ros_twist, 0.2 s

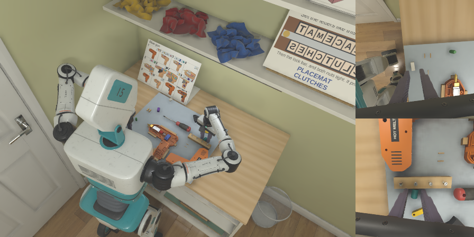R 502 -296 37, -1 0 -100, 33 95 0, 35. L 319 121 88, 0 0 -100, 100 -10 0, 28. Base. Camera -360 -444 1342, 57 22 -79, 41 -91 4

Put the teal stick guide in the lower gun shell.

right_twist: {linear: {x: 0.001, y: -0.001, z: -0.003}, angular: {x: 0.00, y: 0.00, z: 0.00}}
right_gripper: {position: 0.014}
left_twist: {linear: {x: 0.000, y: 0.000, z: 0.000}, angular: {x: 0.00, y: 0.00, z: 0.00}}
left_gripper: {position: 0.028}
cmd_vel: {linear: {x: 0.000, y: 0.000}, angular: {z: 0.00}}
